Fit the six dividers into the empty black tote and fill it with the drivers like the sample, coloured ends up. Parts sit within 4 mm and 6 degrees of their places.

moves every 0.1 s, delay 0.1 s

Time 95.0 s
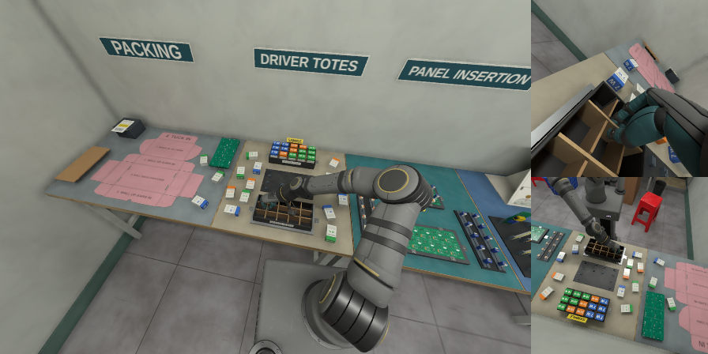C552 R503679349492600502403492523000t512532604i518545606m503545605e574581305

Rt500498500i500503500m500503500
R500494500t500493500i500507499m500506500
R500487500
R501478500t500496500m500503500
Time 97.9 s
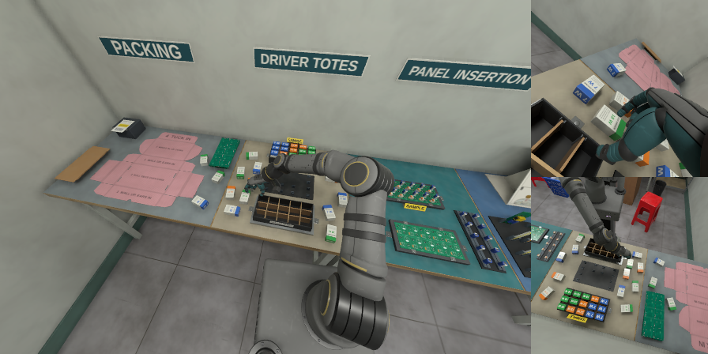C552 R488670364494599489402496520033t513509604i513572605m505537563e558581312

R474515527493498498500
R483517518495498499500
R493512509497499499500
hold
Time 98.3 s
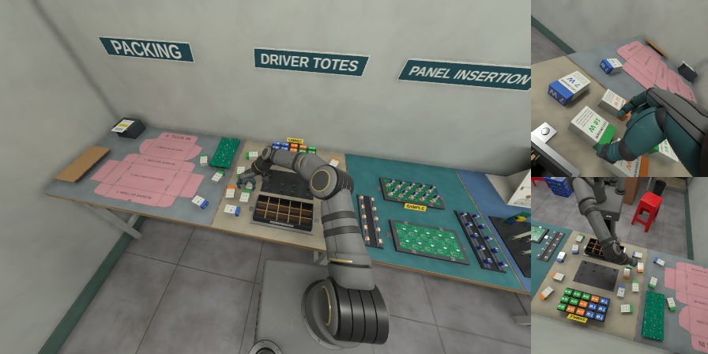C552 R479676372497598480401500517032t513509604i513570605m505537563e544595319

R501500501500500500500
hold
hold
R500508501
R500516502t500502500i500497500
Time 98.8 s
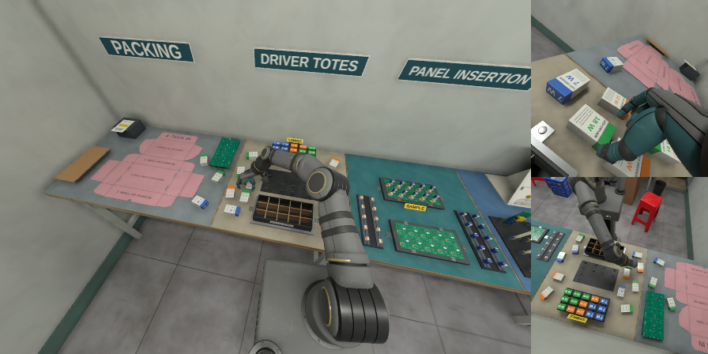C552 R479676373497598480401500517032t513509604i513570605m505537563e542598319

R499522502t500504500i500495500
R500521501t500501500i500498500
R500514500t500502500i500498500m500500499
Ri500498500m500500499
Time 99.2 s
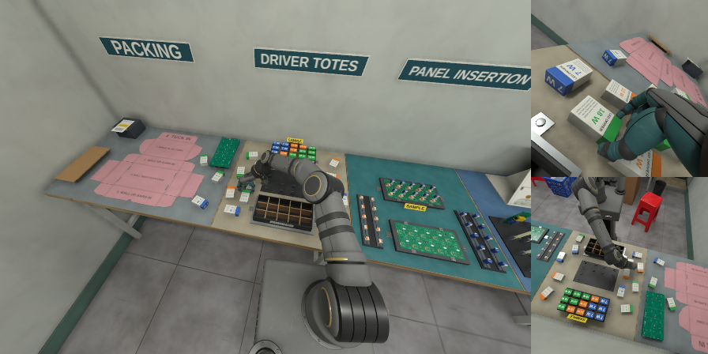C552 R478684373497598479401500517028t513511604i513567605m505537563e540603320

hold
Rt500502500i500498500m500500499
Rt500504500i500496500m500500501
R501499500t500505500i500495500m500500501
Ri500495500
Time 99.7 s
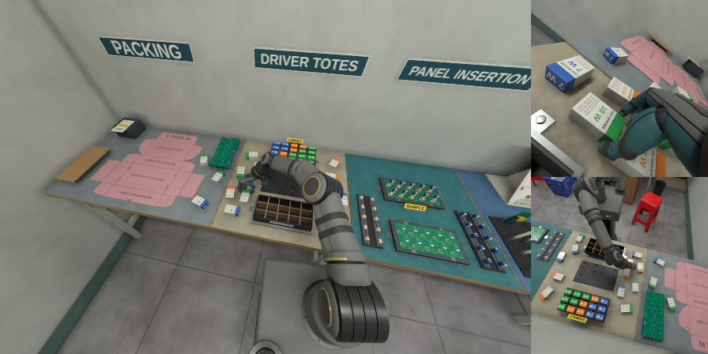C552 R478685373497598480401500517025t513513604i513564605m505537562e540604320

Rt500501500i500498500
Rt500501500m500500499
R501498500m500500498
R501489500
R501478500t500503500i500497500
